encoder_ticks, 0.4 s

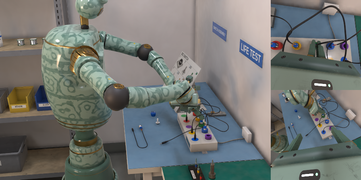R joints 71 69 -77 101 138 -58 -47, 483 -246 252, 21 74 -64, 96 -26 1, 100. L joints 81 -1 -114 62 56 -55 99, 608 -43 96, 63 -13 -76, -19 -98 1, 6. Torso joints 379. Base. Camera 182 -1699 898, 5 93 -35, 100 -7 -4
2854,2834,1176,3195,3621,1385,1515,100,2965,2032,747,2754,2684,1421,3177,6,379,0,0,2048

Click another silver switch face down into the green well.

2854,2833,1176,3193,3622,1384,1515,100,2955,2026,746,2736,2678,1432,3171,8,379,0,0,2048
